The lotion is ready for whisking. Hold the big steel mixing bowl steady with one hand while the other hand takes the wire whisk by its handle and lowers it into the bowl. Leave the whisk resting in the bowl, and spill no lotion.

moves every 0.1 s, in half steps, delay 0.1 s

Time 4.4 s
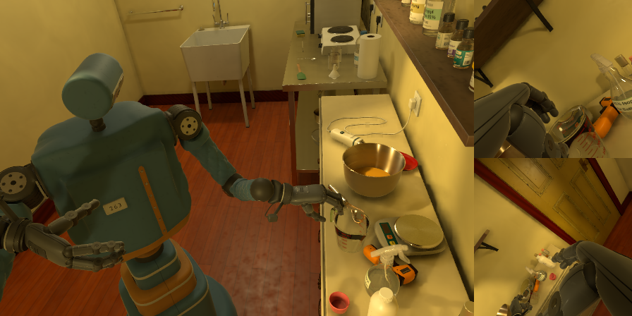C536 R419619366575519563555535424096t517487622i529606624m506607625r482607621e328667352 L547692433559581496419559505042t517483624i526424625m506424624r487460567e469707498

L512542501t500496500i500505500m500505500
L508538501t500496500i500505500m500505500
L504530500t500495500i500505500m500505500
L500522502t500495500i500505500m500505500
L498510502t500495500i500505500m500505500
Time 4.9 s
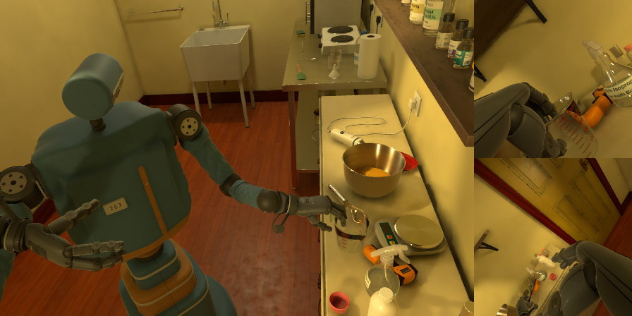C536 R419619366575520563555535424096t517487622i529606624m506607625r482607621e328667352 L550703433559581496419559505029t517477624i526431625m506431625r487460567e467708500

Lt500495500i500505500m500505500
Lt500495500i500505500m500505500
Lt500494500i500505500m500505500
Lt500494500i500505500m500505500
Lt500494500i500505500m500505500
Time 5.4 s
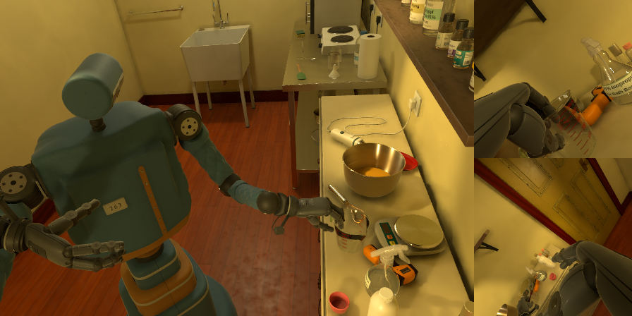C536 R419619366575519563555535424096t517487622i529606624m506607625r482607621e328667352 L550704433559581496419559505012t517468624i525439625m506439625r487460567e466708501

Lt500494500i499505500m500505500
Lt500494500i499506500m500505500
Lt500499499i499506500m500505500
Lt500493498i500503499m500502499
Lt502483493i499508496m500506496r500500498
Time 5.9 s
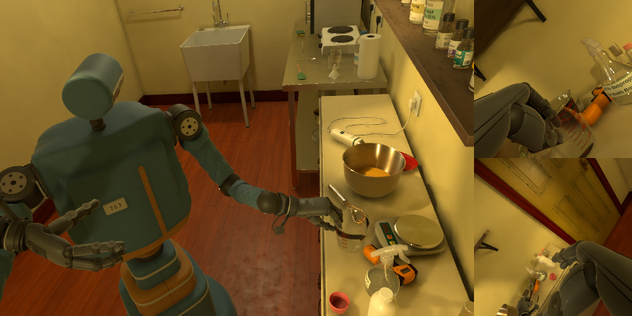C536 R419619366575520563555535424096t517487622i529606624m506607625r482607621e328667352 L550704433559581496419559505005t517466625i524444626m506445625r487460567e466708501

L498496500t502477492i499508496m500506496r500500497
L498474500t503480493m500507496
L498448500t503480493i499508497m500509496r500500497e523492488
L500424502t503477491i499510496m500510495r500500497e533486483
L496418502t504476490i499511496m500512494e532486477
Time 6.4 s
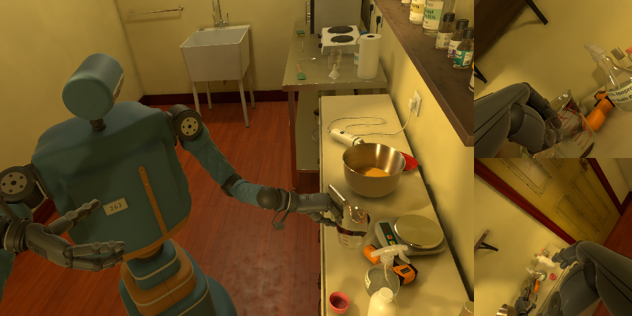C536 R419619366575520563555535424096t517487622i529606624m506607625r482607621e328667351 L550696433558581496419558505000t516462623i524445624m506445625r487460563e470707499

L496442502t504475489i499512495m500512493r500500497
hold
Lr500500497
hold
L502494502
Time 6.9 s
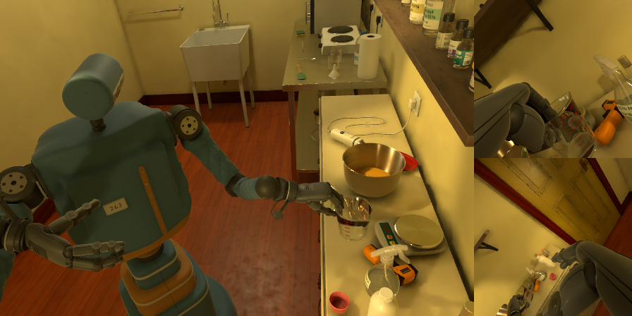C536 R419619366575520563555535424096t517487622i529606624m506607625r482607621e328667351 L550689433558581496419558505000t516460623i524445624m506445625r487460559e473706496

L524492502t505477490r500499499
L551490503
L575488505
L591490506i499513494r500499499
L599492505
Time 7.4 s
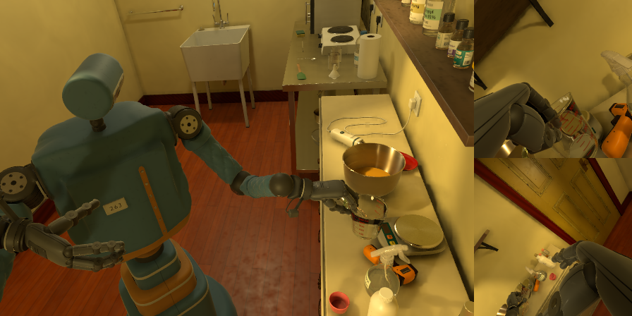C536 R419619366575520563555535424096t517487622i529606624m506607625r482607621e328667351 L566688433558581496419558505000t516461623i524445624m506445625r487459558e480701494

L597494507e549464489
L589494506500500496500e545464490
L581498505
L571502504
L561506505
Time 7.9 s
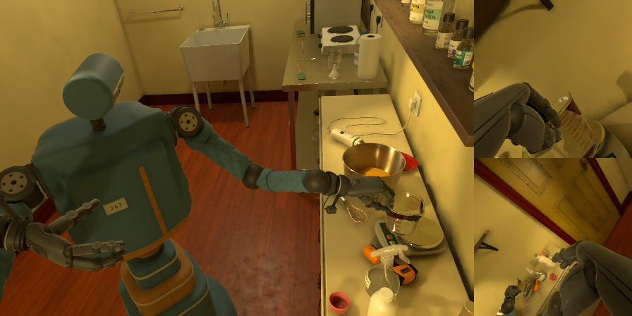C536 R419619366575520563555535424096t517487622i529606624m506607625r482607621e328667352 L589689434558581496419558505000t516461623i524445624m506445625r487458557e490694492

L549510504
L538512501
L526512502
L514510501t506477490m500513492r500499499
L506514501
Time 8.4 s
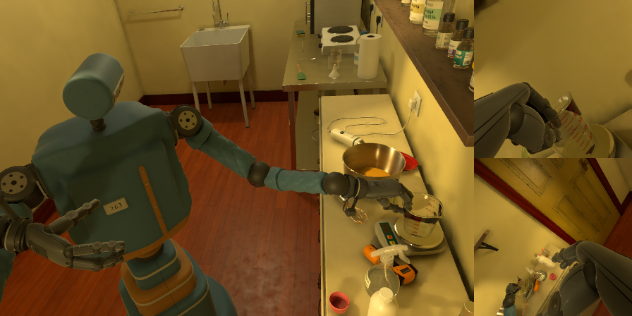C536 R419619366575520563555535424096t517487622i529606624m506607625r482607621e328667352 L601693434559581496419559505000t516460623i524444624m506445625r487458557e495688488

L502520502
L500520502
hold
Lt505479491i499515494
hold
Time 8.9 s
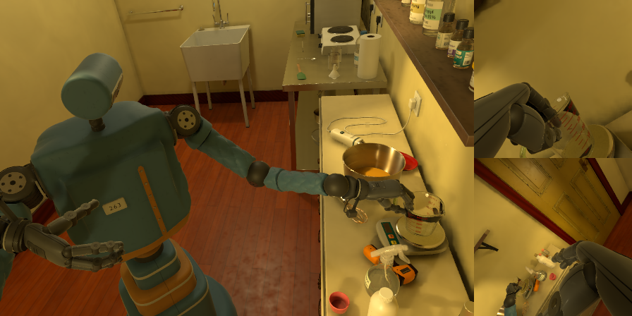C536 R419619366575519563555535424096t517487622i529606624m506607625r482607621e328667352 L601694434560580496420560505000t517460622i524444624m506445624r486457556e495688487

L500518502500500504500t504484494i499512496m500510495
L500508502t501495499i500504499m500504499
L498500502t500501500i500499500m500499500
L498498502t500501500m500499500
Lt500502499i500498499m500498499
Li500498499m500498499
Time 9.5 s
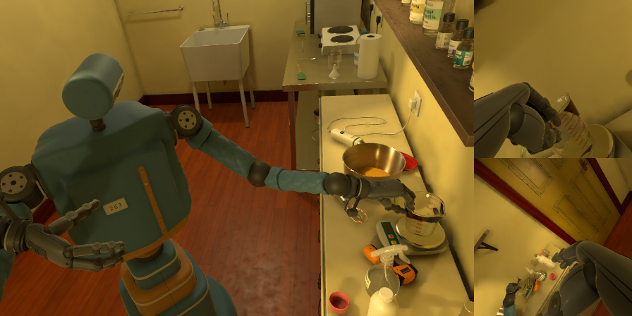C536 R419619366575520563555535424096t517487622i529606624m506607625r482607621e328667352 L602694434558581496419559505003t517461623i525441625m506443625r486457556e495688487

Lt500506500i500495499m500495499r500501502
Lt500513501i501488500m500489500r500501505
L496492500t500517501i502484500m500482499r500501505
L494472503t500520501i502483500m500481500r500501505
L490446503t500516500i501487500m500486500r500501505
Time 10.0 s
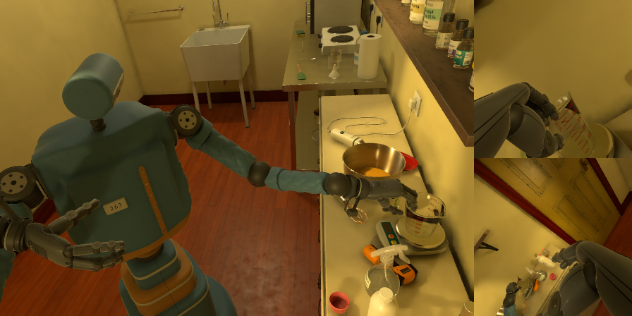C536 R419619366575520563555535424096t517487622i529606624m506607625r482607621e328667352 L602694434558581496419558505025t517473623i526430624m506431624r487458560e495688487

L475426510498498502500m500493501r500501505
L455420518494498505500t500505500e505496516
L431440532489496507500e491514529
L416468548483494512500r500500501e473530537
L411492558481494514500
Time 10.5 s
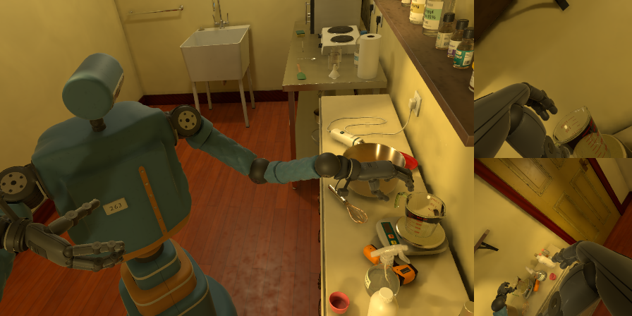C536 R419619366575520563555535424096t517487622i529606624m506607625r482607621e328667352 L592677438556582493417556501055t516489623i527417624m506417625r487460566e496688491

L414504566479494514500
L420514574479492516500
L429518581479492516500
L436524586479492516500
L440530590479492516500e438532546
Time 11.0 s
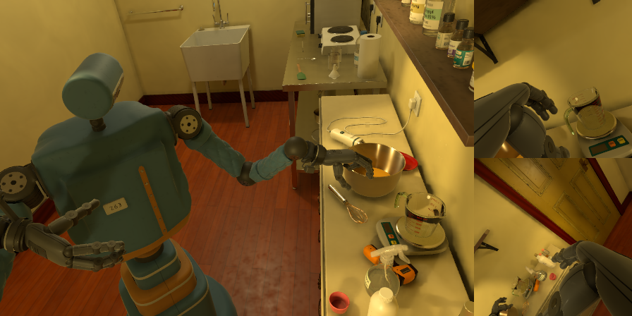C536 R419619366575520563555535424096t517487622i529606624m506607625r482607621e328667352 L568679458545587478411542485055t516489624i527417624m506417625r487460567e479701506

L448538591479492516500e434528546
L456546590479492514500
L466556585481494514500
L473564581485494511500
L486568568489496509500
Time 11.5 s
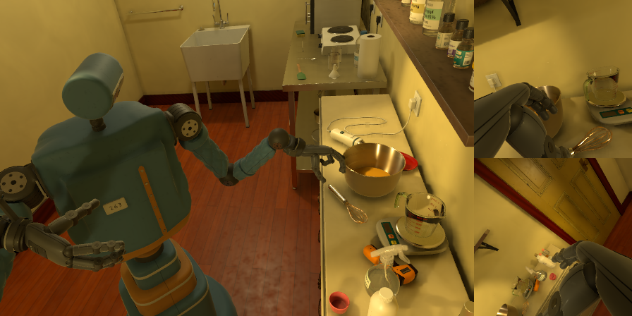C536 R419619366575520563555535424096t517487622i529606624m506607625r482607621e328667352 L556692481535587464407526473055t516489624i527417624m506417625r487460567e459708517

L495562551491496507500
L499536528
L499510510
hold
hold
